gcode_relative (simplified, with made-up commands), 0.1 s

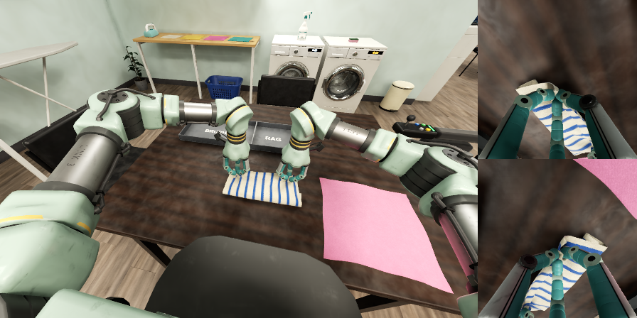R 542 -81 54, 0 0 -100, -100 -1 0, 3, tips 0 -4 147, 9 8 147, -11 6 142. L 532 113 53, 0 0 -100, 100 1 0, 1, tips 0 5 146, 7 -8 147, -8 -5 141. Base. Camera 107 17 537, 70 14 -70, 20 -98 0

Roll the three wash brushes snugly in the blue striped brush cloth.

T1 G91 G1 X3.9 Y0.0 Z-6.0 A0.0 B0.0 C0.0 S1.4
T2 G91 G1 X4.0 Y-0.1 Z-6.0 A-0.3 B0.0 C0.0 S1.9
